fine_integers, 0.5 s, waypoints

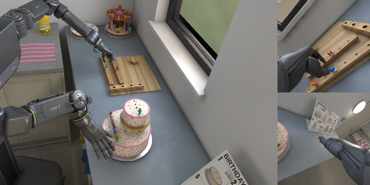R 545 -178 1131, 0 0 -100, 90 -43 0, 26, tips 58 74 72, 27 109 92, 5 116 97, -17 109 93, -38 93 80. L 425 577 974, 0 0 -100, -91 -42 0, 10, tips 13 -23 105, 13 -56 105, 5 -36 62, -8 -34 55, -18 -33 50. Base. Camera 678 -719 1909, -1 75 -67, 98 12 12
54538,-17811,113069,26517,16813,-48,2627,5765,7366,7241,2693,10867,9201,455,11639,9694,-1713,10945,9293,-3849,9279,8045,42456,57684,97355,26499,-16870,67,1031,1260,-2333,10486,1285,-5601,10522,539,-3646,6214,-805,-3401,5538,-1835,-3321,4988,0,0,0

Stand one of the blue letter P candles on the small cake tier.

54524,-17819,113077,26520,16816,-38,2634,5766,7364,7240,2679,10867,9213,443,11565,9762,-1702,10945,9306,-3847,9228,8047,42209,57554,94255,26337,-17094,58,604,1267,-2651,10442,1286,-5366,10516,533,-3691,6194,-905,-3401,5538,-1735,-3321,4938,-2,-9,0
